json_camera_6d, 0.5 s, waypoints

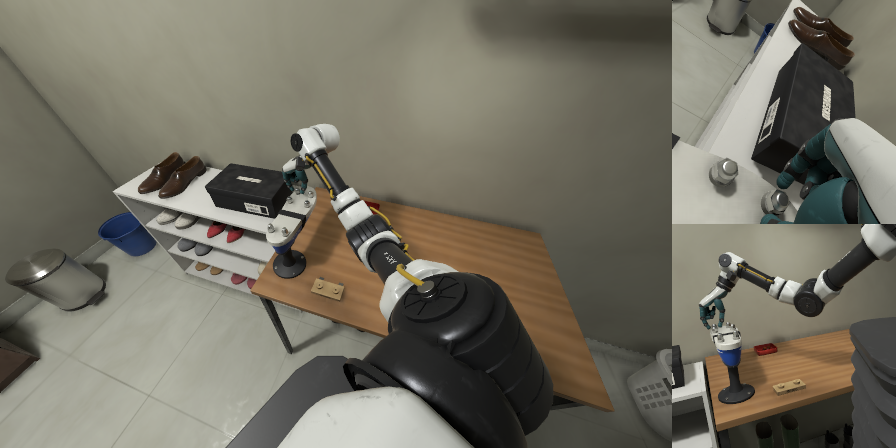R -136 -122 782, 0 69 72, -91 -29 28, 14, tips 15 27 124, 15 67 125, 7 44 73, -10 40 66, -21 39 60. Base. Head -47 45. Camera 687, 1 -70 -72
{"arm": {"position": [-0.136, -0.122, 0.782], "rotation": [-0.407, 0.660, -0.631, -0.913, -0.293, 0.283], "gripper": 0.014, "thumb": [0.015, 0.027, 0.124], "index": [0.015, 0.067, 0.125], "middle": [0.007, 0.044, 0.073], "ring": [-0.010, 0.040, 0.066], "little": [-0.021, 0.039, 0.060]}, "base": [0.000, 0.000, 0.000], "head": [-0.819, 0.787]}

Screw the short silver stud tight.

{"arm": {"position": [-0.137, -0.123, 0.782], "rotation": [-0.132, 0.712, -0.689, -0.991, -0.106, 0.081], "gripper": 0.005, "thumb": [0.015, 0.031, 0.124], "index": [0.016, 0.059, 0.125], "middle": [0.007, 0.044, 0.074], "ring": [-0.010, 0.040, 0.065], "little": [-0.021, 0.039, 0.059]}, "base": [0.000, 0.000, 0.000], "head": [-0.817, 0.787]}
